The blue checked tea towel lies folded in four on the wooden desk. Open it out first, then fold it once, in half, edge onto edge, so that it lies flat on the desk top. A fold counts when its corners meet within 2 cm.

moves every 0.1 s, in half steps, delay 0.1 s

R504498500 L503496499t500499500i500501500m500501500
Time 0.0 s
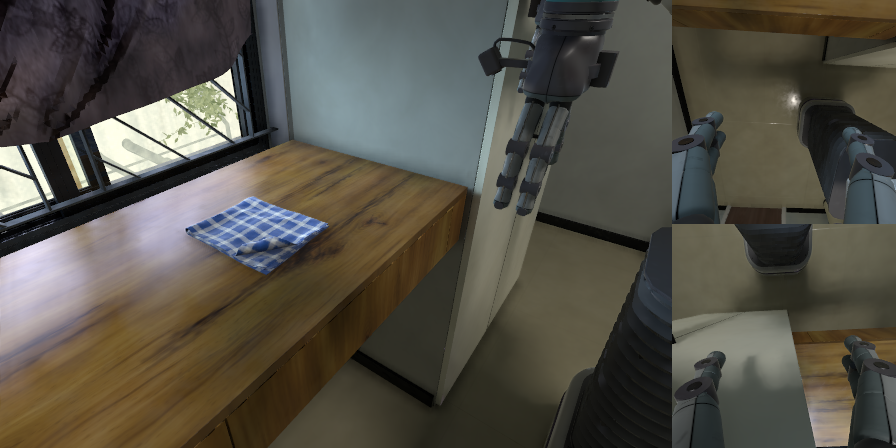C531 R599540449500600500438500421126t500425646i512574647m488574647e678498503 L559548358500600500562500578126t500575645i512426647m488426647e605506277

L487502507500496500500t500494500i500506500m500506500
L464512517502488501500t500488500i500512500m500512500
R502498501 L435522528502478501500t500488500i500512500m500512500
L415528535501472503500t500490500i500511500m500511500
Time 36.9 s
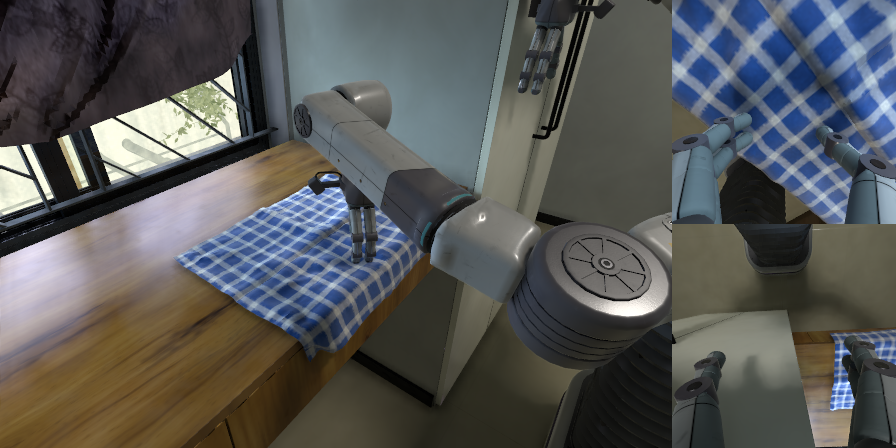C531 R599541449500600500438500421126t500425646i512574647m488574647e678497502 L511598398500600500488500599071t500544645i512457647m488457647e556559319

L497444464511498504500
L491446438522494505500i500501500m500501500
L486456417530494507500
L483462411535494507500m500501499
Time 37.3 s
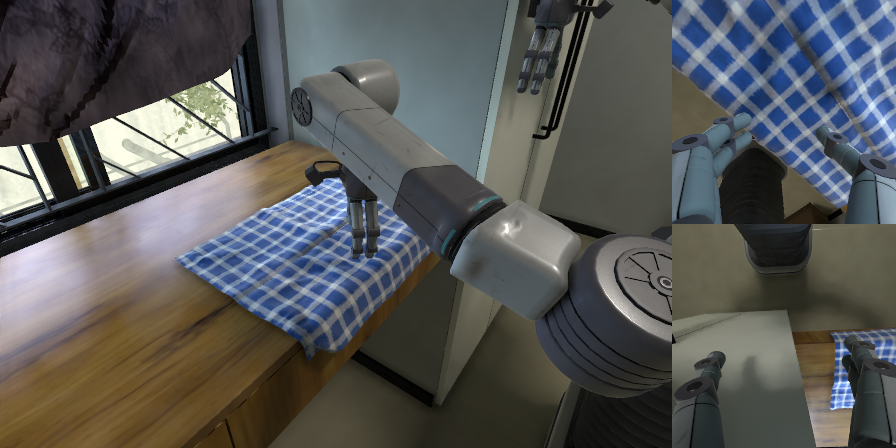C531 R599541449500600500438500421126t500425646i512574647m488574647e678497502 L509588389497599510486489598071t500544645i512457647m488456647e560556310

L483468411536494508500
L484470412536492508500
L490482415534494509500
L492492414535496507500
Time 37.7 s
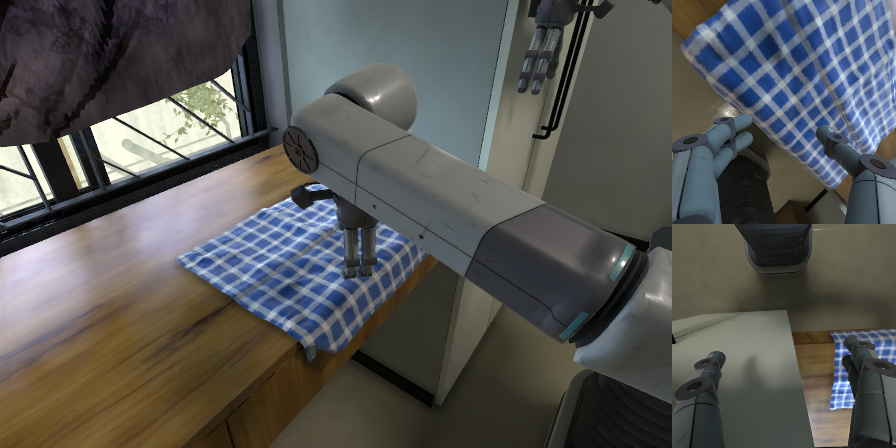C531 R599540449500600500438500421126t500425646i512574647m488574647e678497503 L505582371489593535483464592070t500544645i512457647m488457646e574549287

L497508414535496507500e586448433
L499518413535496507500e581456448
L502526417536496506500
L503528415536496506500
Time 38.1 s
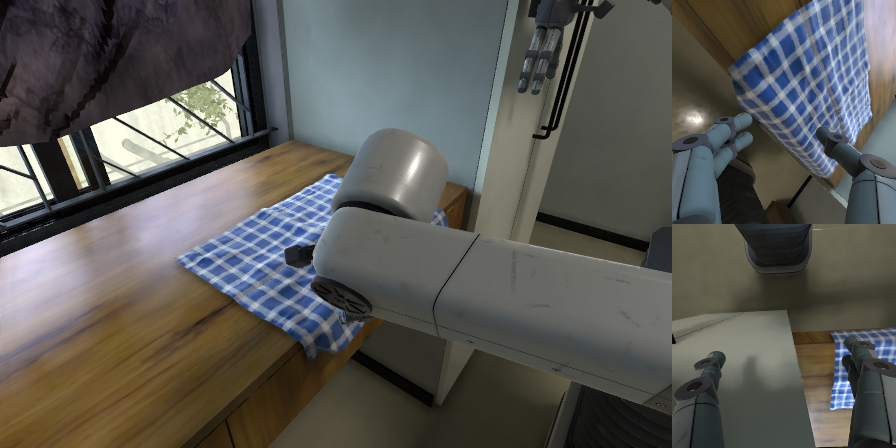C531 R599541449500600500438500421126t500425646i512574647m488574647e678498503 L504585353483581556483442579070t500544645i512457647m488457646e592538272

L503528420536496508500
L502530417536496508500
L503526427533496507500
L502522433528496506500
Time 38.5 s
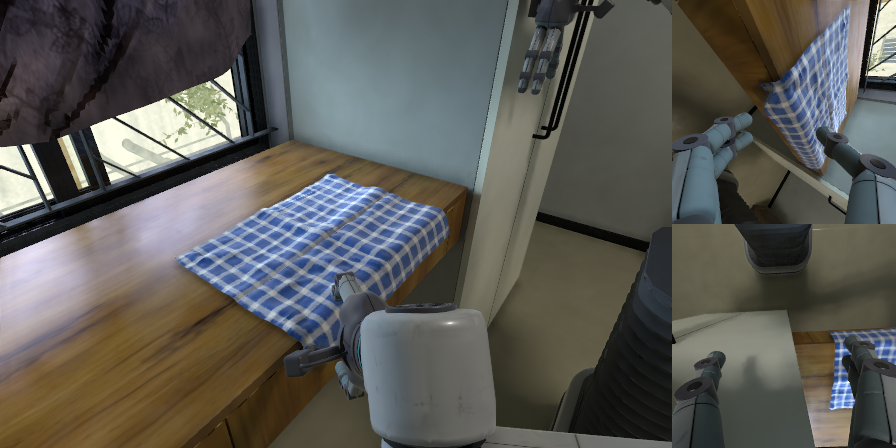C531 R599540449500600500438500421126t500425646i512574647m488574647e678498503 L504591336478563574484422561070t500544645i512457647m488457646e605536266

L504518447522498505500
L503514461516500504500
L503506479510500503500
hold
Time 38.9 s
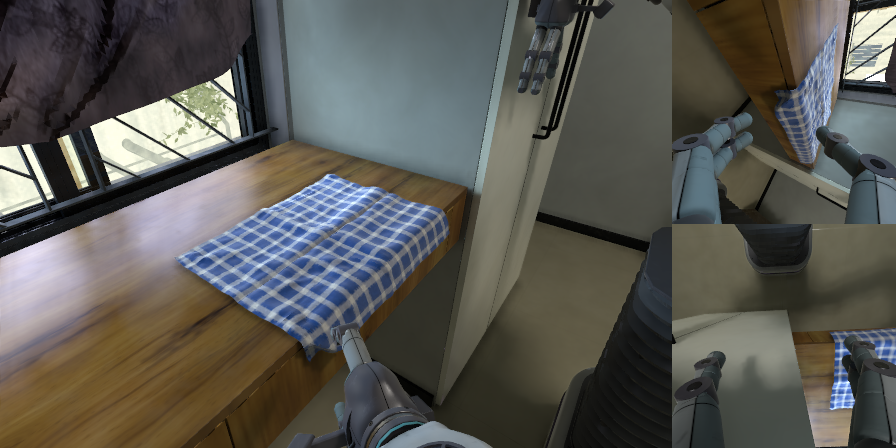C531 R599540449500600500438500421126t500425646i512574647m488574647e678498503 L503595326475551583486414548070t500544645i512457647m488457646e610540263

hold
hold
L504496500
Le491490504
Le487476507
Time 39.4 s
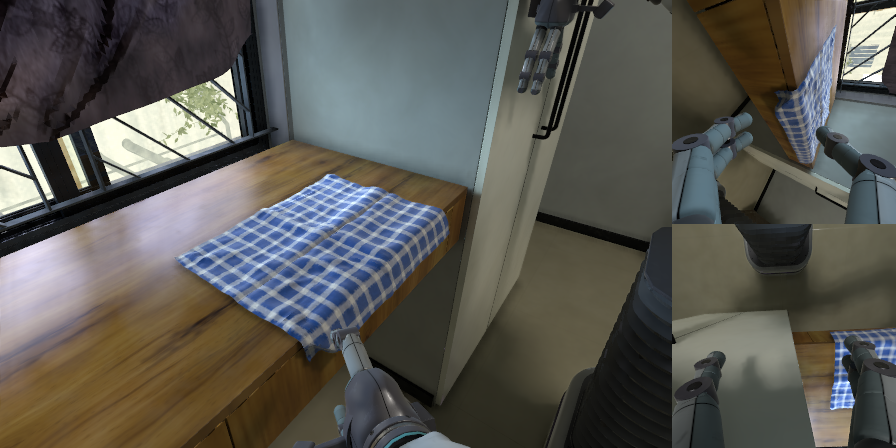C531 R599541449500600500438500421126t500425646i512574647m488574647e678498503 L504595325474550583486413548070t500544645i512457647m488457646e610541263

Le484468509
Le483466511
Le482466513
Le482468513
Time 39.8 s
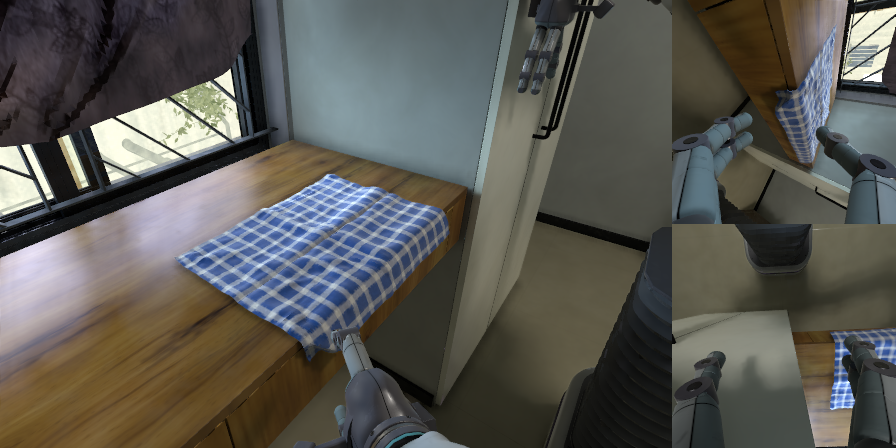C531 R599541449500600500438500421126t500425646i512574647m488574647e678498503 L504595325475550583486413548070t500544645i512457647m488457646e609534265

Le483464514
Le481468515
Le480470516
Le479470518
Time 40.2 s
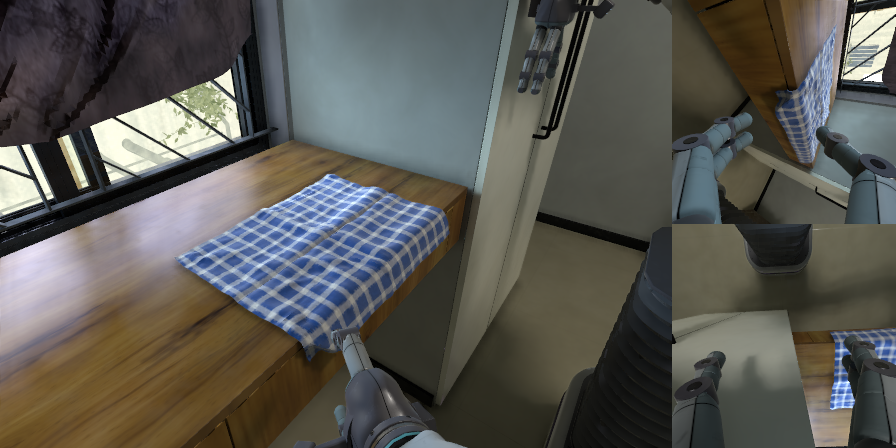C531 R599540449500600500438500421126t500425646i512574647m488574647e678498503 L504595325475550583486413548070t500544645i512457647m488457646e606527267

L502496501e478468520
Le477468522
Le479470523
Le478472524
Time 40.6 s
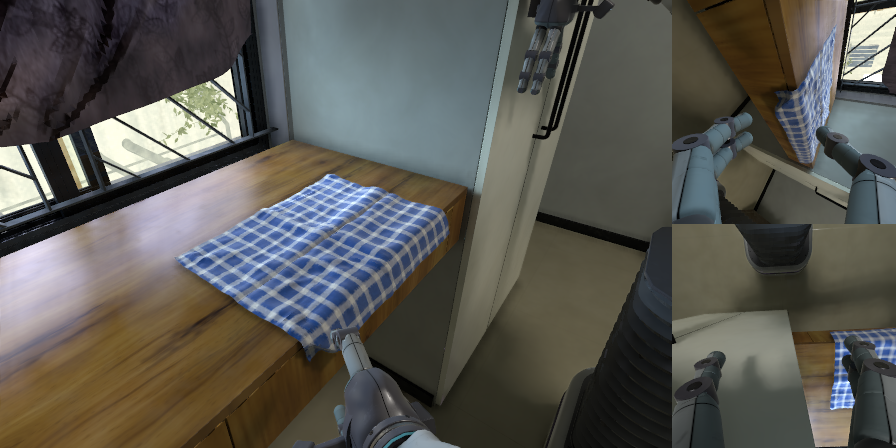C531 R599540449500600500438500421126t500425646i512574647m488574647e678498503 L503595325475550583486413548070t500544645i512457647m488457646e603519271

Le475472525
Le473470529
Le472472530
Le471474532
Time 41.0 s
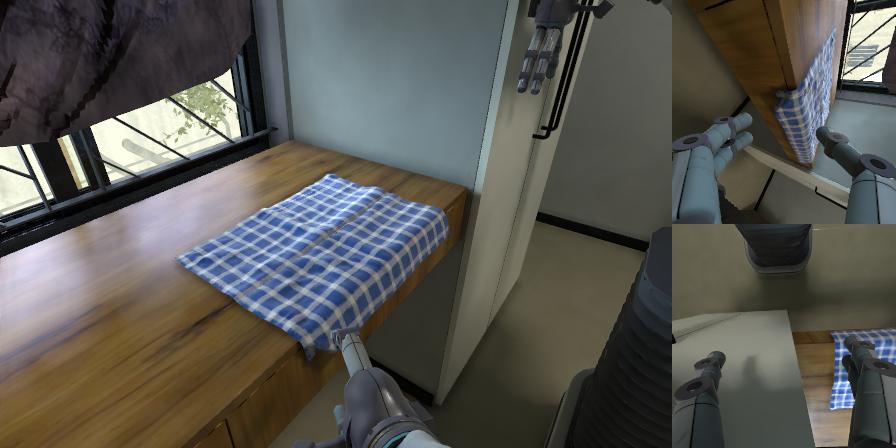C531 R599540449500600500438500421126t500425646i512574647m488574647e678498503 L503595325475550583486413548070t500544645i512457647m488457646e599512276

L502496501e472474535
Le471476537
Le469476540
Le468476542
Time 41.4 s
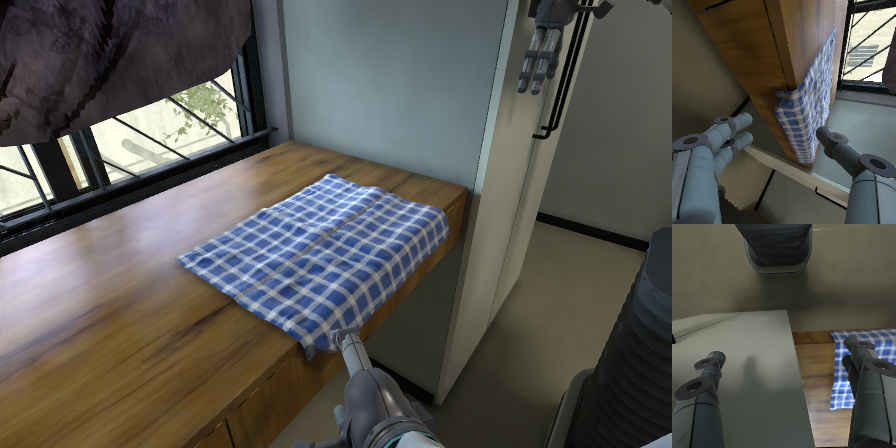C531 R599541449500600500438500421126t500425646i512574647m488574647e678498503 L504595325475550583486413548070t500544645i512457647m488457646e594505284

Le467480544
Le465482547
Le464484549
Le463486551
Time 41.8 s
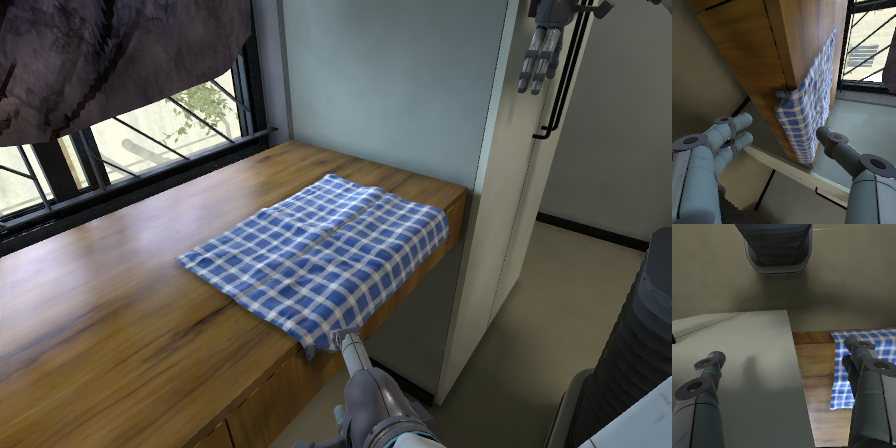C531 R599541449500600500438500421126t500425646i512574647m488574647e678498503 L504595325475550583486413548070t500544645i512457647m488457646e588500293

Le462492552
Le462494557
Le461498559
L504496502e461502559
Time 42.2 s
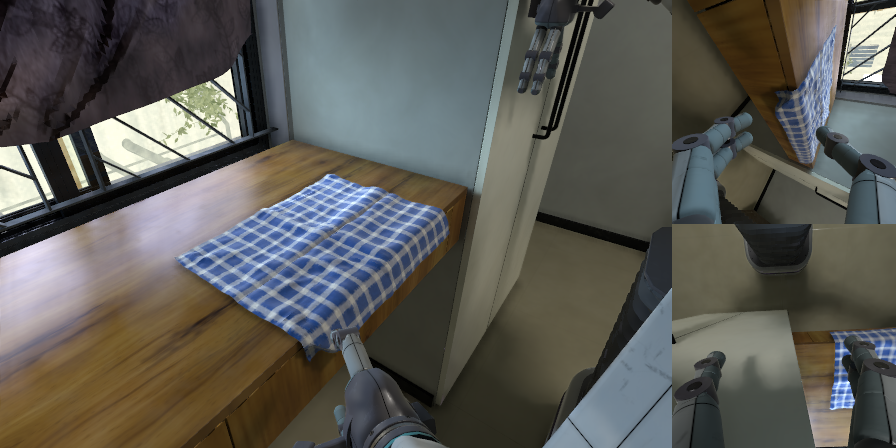C531 R599541449500600500438500421126t500425646i512574647m488574647e678498503 L503595325474550583486413548070t500544645i512457647m488457646e581497304

Le460506560
Le461512563
Le460516565
Le459524567
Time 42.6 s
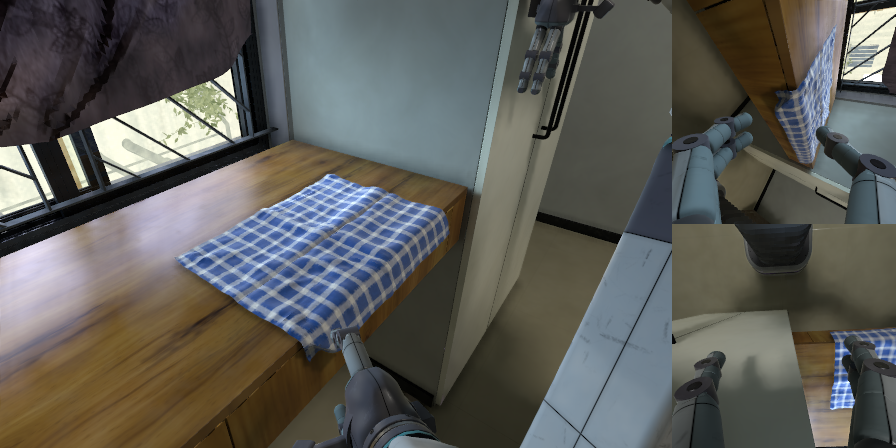C531 R599540449500600500438500421126t500425646i512574647m488574647e678497503 L504595325474550583486413548070t500544645i512457647m488457646e574497317

L502496501502500501500t500498500i500502500m500503500e466524559
L505508512509494505500t500492500i500508500m500508500e478524524
L506516522519488508500t500488500i500512500m500512500e491518488
L507524529526486512500t500498500i500501500m500501500e498518462
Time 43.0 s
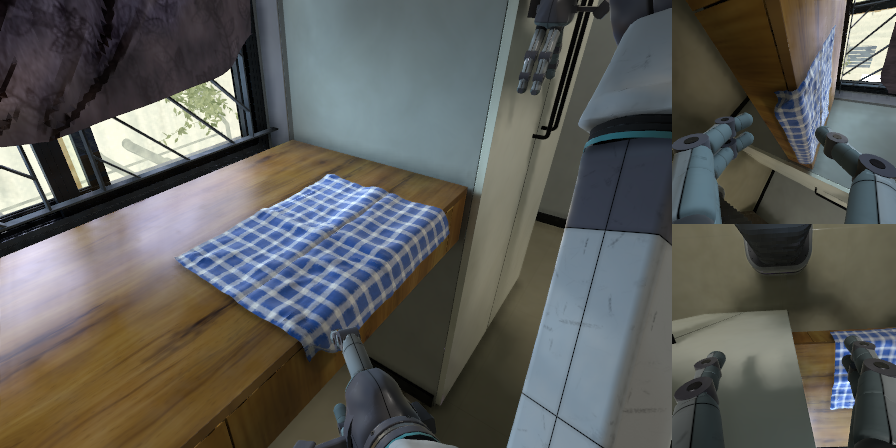C531 R599541449500600500438500421126t500425646i512574647m488574647e678498503 L503596326473548583486412546066t500542645i512459647m488459646e568500328

L507528533528484515500t500495499i500504499m500504500e496526452
L506530535528482515500t500497500i500504500m500503500
L506530535528482515500t500497500i500503500m500502500
L506524531525486513500t500495500i500505500m500504500
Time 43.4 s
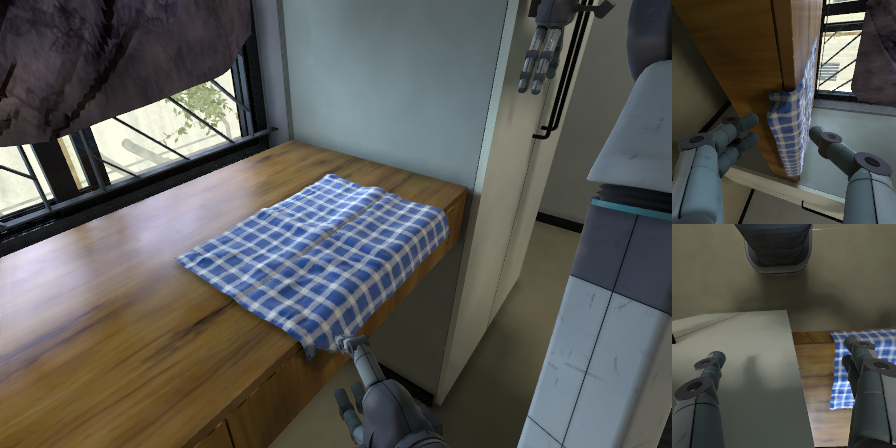C531 R599540449500600500438500421126t500425646i512574647m488574647e678498503 L504602333459528587491404527053t500535645i512466646m488465646e567505320

L505516523519490511500t500498500i500502500e492532477
L503510520514490508500t500497500i500503500e463538546
L504516523517490507500t500499500i500501500e439558603
L505524532522488510500e435584619
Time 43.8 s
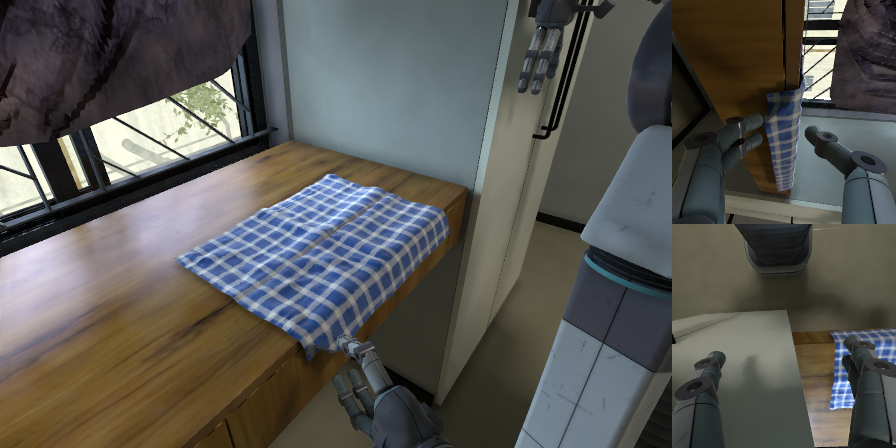C531 R599540449500600500438500421126t500425646i512574647m488574647e678498503 L504606338450511586497401511046t500532645i512469647m488469646e564512317

L505528537526486514500t500501500e452596597
L501524537526486514500e468588567
L494514536524490515500e482564541
L490504535520494513500e489546519
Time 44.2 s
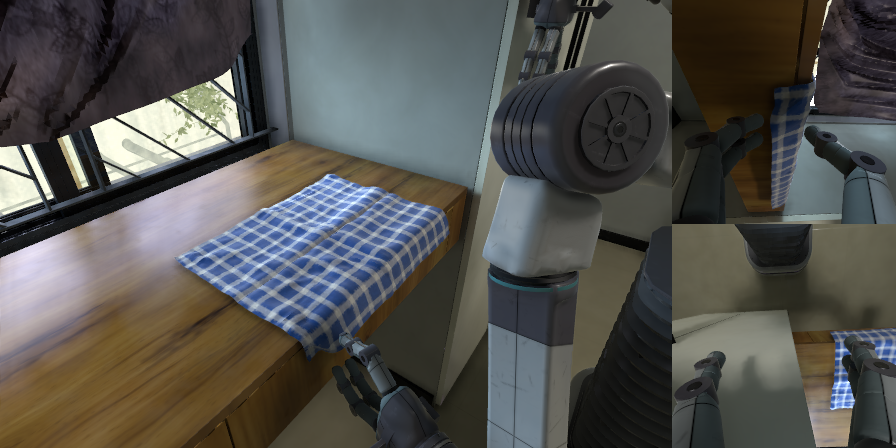C531 R599541449500600500438500421126t500425646i512574647m488574647e678497503 L504611345442492581505400494045t500532645i512470647m488469646e554529338

L487494532515498510500e496524507
L490484518
L497476505
L499474497
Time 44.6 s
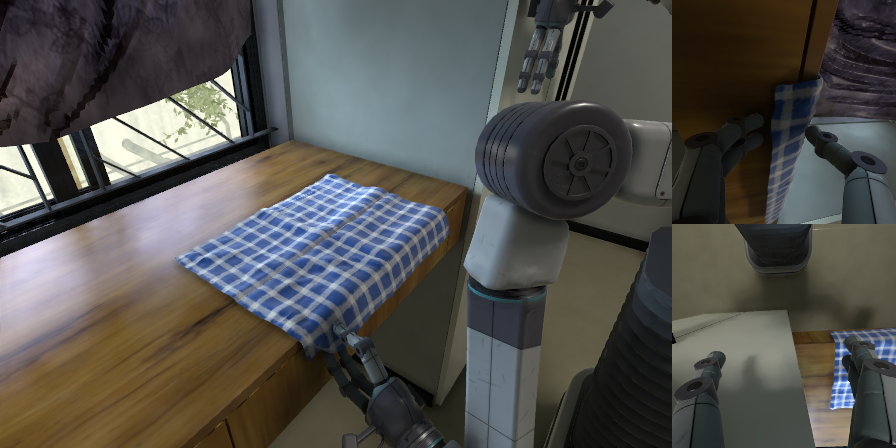C531 R599540449500600500438500421126t500425646i512574647m488574647e678497503 L501611351441479578513402483045t500532645i512470647m488469646e553534340

L498472495e505476482
L494476490e505480473
L491478484e505484473
L489484483e503494477
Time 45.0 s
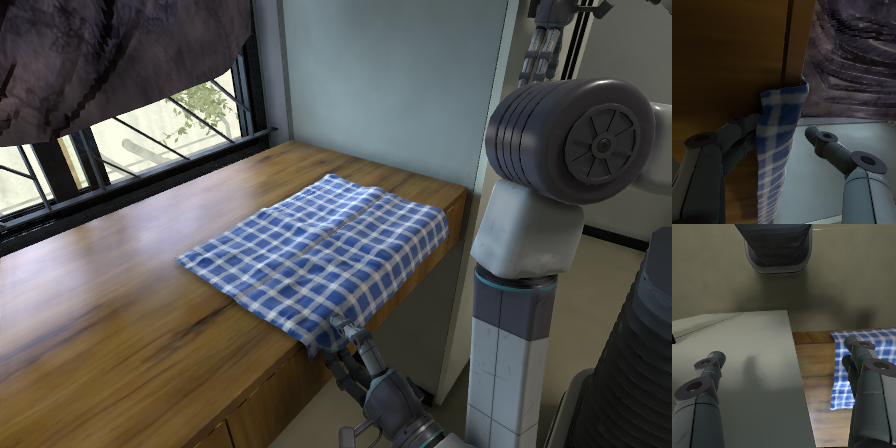C531 R599541449500600500438500421126t500425646i512574647m488574647e678498503 L500607350441479578512402483045t500532645i512470647m488469646e554530337

L489490483e504498472
L490492485e504500472
L493494487e503504474
L497494494
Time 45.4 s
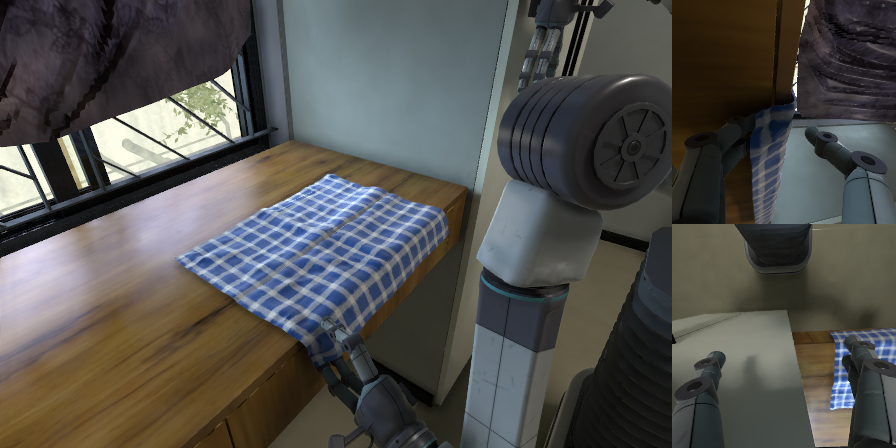C531 R599541449500600500438500421126t500425646i512574647m488574647e678497503 L497605347441479578512402484045t500532645i512470647m488469646e555528332

hold
hold
hold
hold
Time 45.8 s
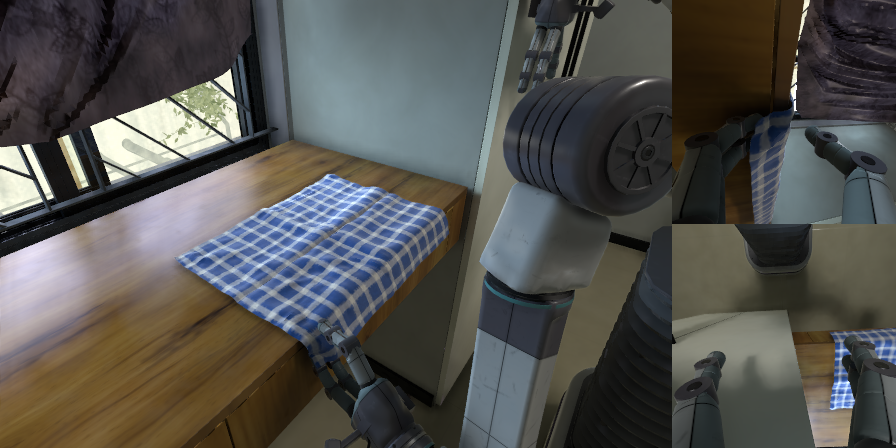C531 R599541449500600500438500421126t500425646i512574647m488574647e678497503 L497605346441479578512402484045t500532645i512470647m488469646e555528330

hold
L503494499t500497500i500504500m500504500e501500489
L503492499t500496500i500505500m500505500e503498481
L503494499t500495500i500505500e505496478
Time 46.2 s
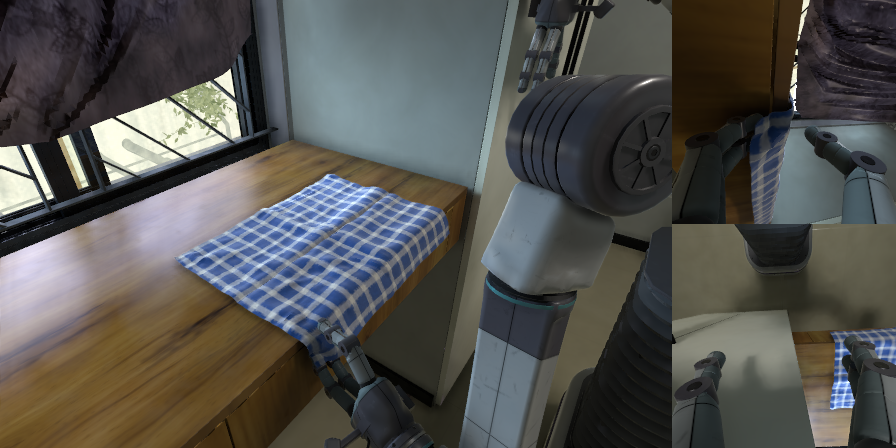C531 R599541449500600500438500421126t500425646i512574647m488574647e678497503 L497605346441479578512402484043t500531645i512471647m488470646e555527330

Lt500496500i500505500m500505500e504498480
L504498500t500496500i500505500m500505500
L504498502498500499500t500496500i500505500
Lt500496500i500505500m500505500
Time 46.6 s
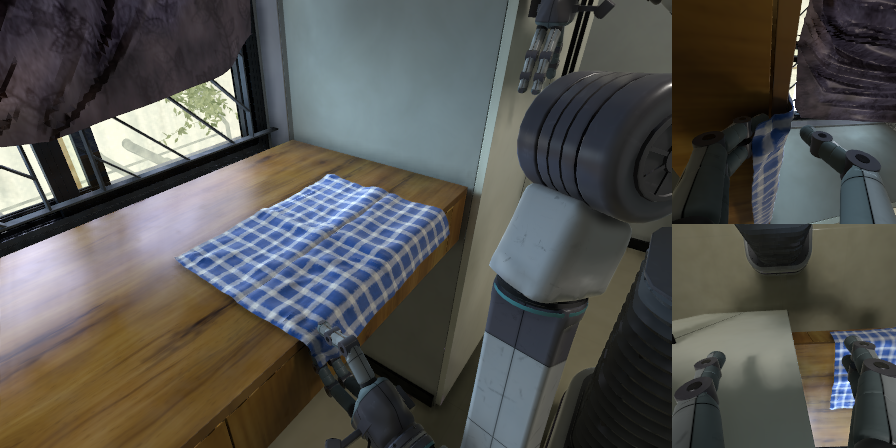C531 R599541449500600500438500421126t500425646i512574647m488574647e678498503 L497604346441479578512402484032t500526645i512477647m488476646e556526326

L502500501498500499500t500496500i500505500m500504500
L503500499496500498500t500496500i500505500m500504500
L504500500496500498500t500496500i500505500m500504500
L504498500496500498500t500496500i500505500m500504500e502496496
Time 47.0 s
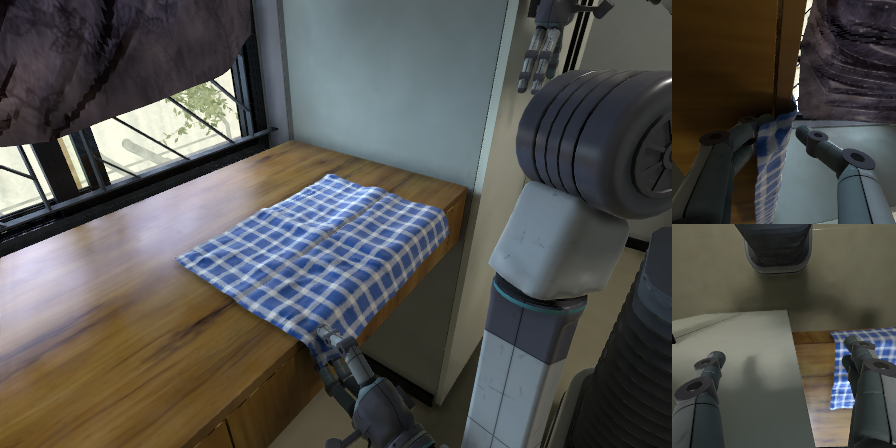C531 R599541449500600500438500421126t500425646i512574647m488574647e678498503 L497605346441482579511402486022t500521645i512483647m488481646e556526327

L504500500496500498500t500496500i500505500m500504500
L503498499496500498500t500496500i500505500m500505500
L502498501496500498500t500496500i500505500
L504498502495500497500t500496500i500505500m500505500
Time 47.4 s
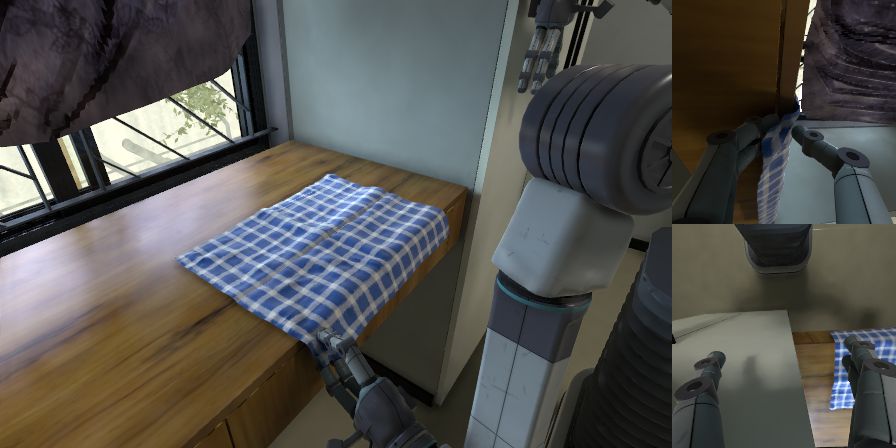C531 R599541449500600500438500421126t500425646i512574647m488574647e678498503 L497606346441485579509401488013t500516645i512488647m488485646e557525326

L504500500495500497500t500496500i500505500m500505500e502496496
L504500500497500496500t500496500i500506500
L504500497497500496500t500496500i500506500m500505500
L503502499t500496500i500506499m500505500
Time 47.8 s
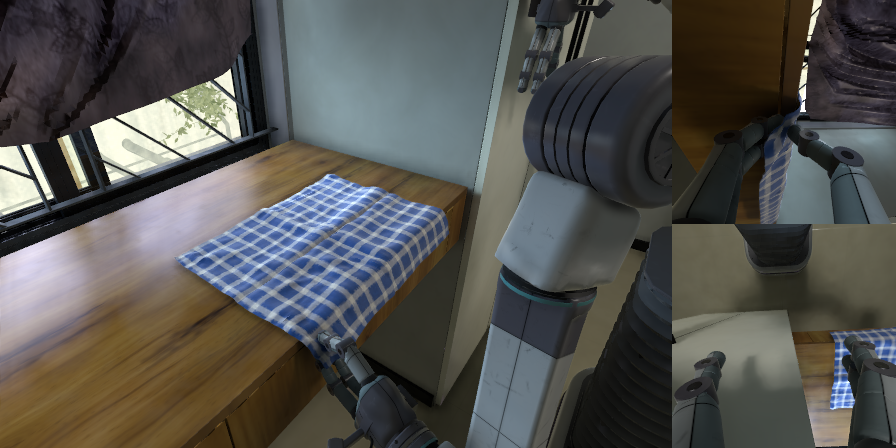C531 R599540449500600500438500421126t500425646i512574647m488574647e678497503 L497607346440488579507401490003t500512645i512494647m488490646e557524326

L502500501t500496500i500505499m500505500
Lt500496500i500504500m500505500
L503494499498500499500t500495500m500505500
L505476498489500494500t500494500m500506500e509468509
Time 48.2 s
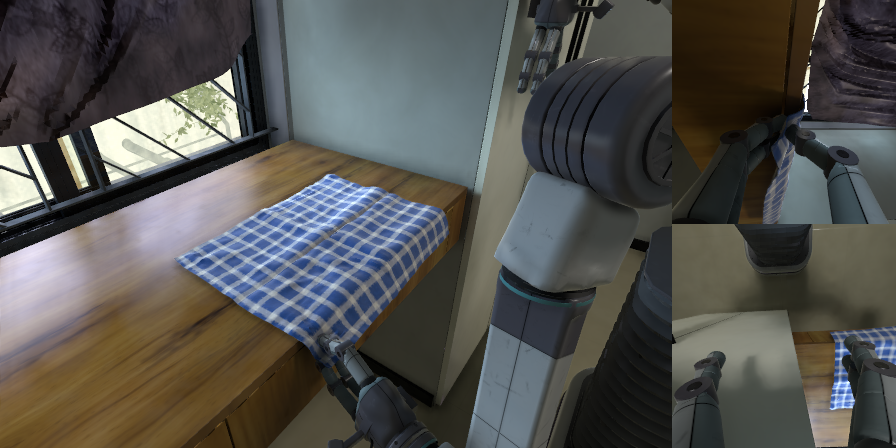C531 R599541449500600500438500421126t500425646i512574647m488574647e678497503 L497608346440490579506401492000t500509646i512497647m488495647e557524326

L506458497482500488500t500496499e521434511
L505442498477498483500t500494497i500506497m500505497e534410516
L504436502475496479500t500491496i500508496m500507496e542404527
L496434507473496478500e556398523
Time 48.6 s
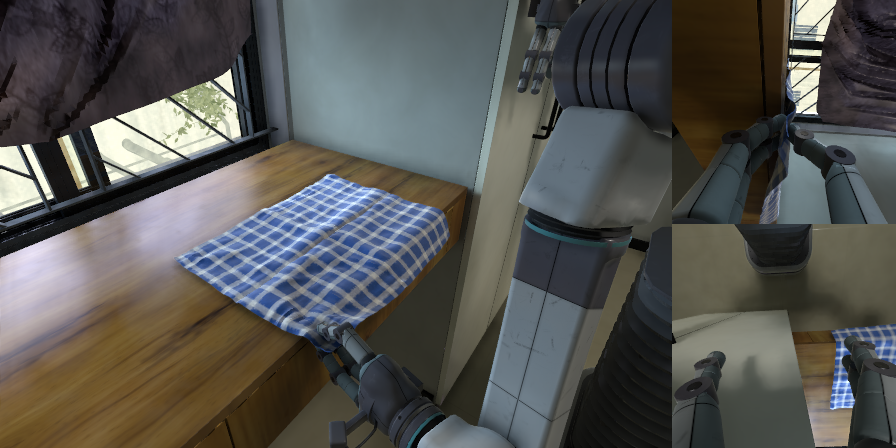C531 R599540449500600500438500421126t500425646i512574647m488574647e678497503 L498600345439506579497400505000t500509647i512497648m488496648e561511329

L490434510473496478500e573400487
L493458505483498486500e555438471
L499480502e523478483
L502498501498500499500e501500498
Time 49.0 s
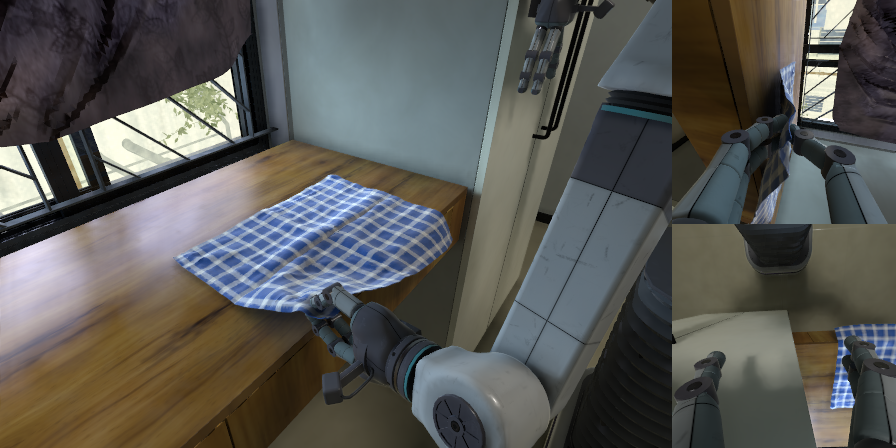C531 R599540449500600500438500421126t500425646i512574647m488574647e678498503 L496590347439525575484403520000t500508647i512497648m488496647e574492328

L502498501e497502501
hold
hold
hold
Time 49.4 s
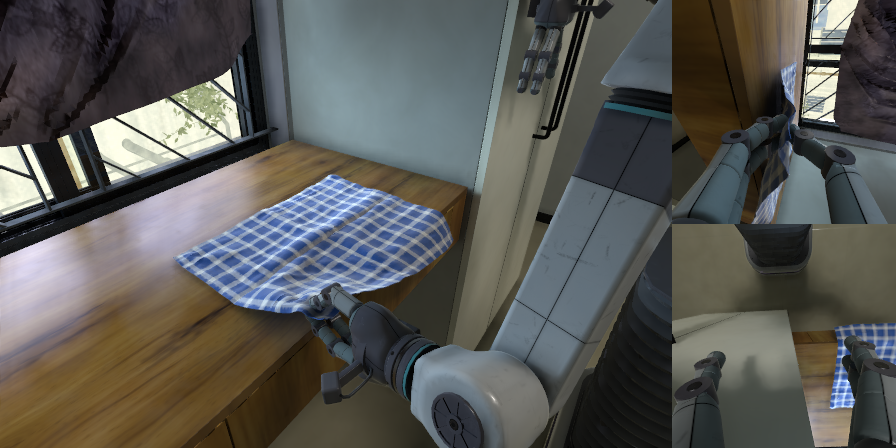C531 R599540449500600500438500421126t500425646i512574647m488574647e678498503 L496590347439526575484403520000t500508647i512497648m488496647e575491328

hold
hold
L490476510489496494500e534474471
L479454523480490487500e570450442
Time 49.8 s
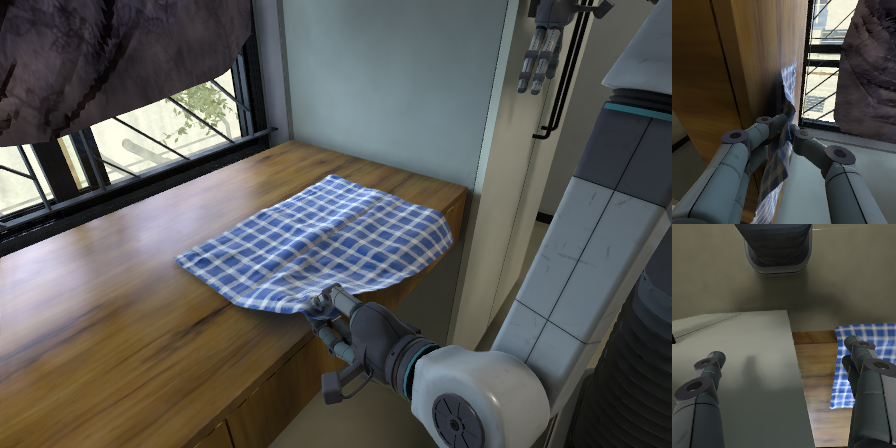C531 R599541449500600500438500421126t500425646i512574647m488574647e678498503 L496590347439527575483404521000t500508647i512497648m488496647e575492328

L473436529477486483500e586448433
L469434531475486479500e575464441
L460438535474484477500e557480458
L454444539476482478500e531490481
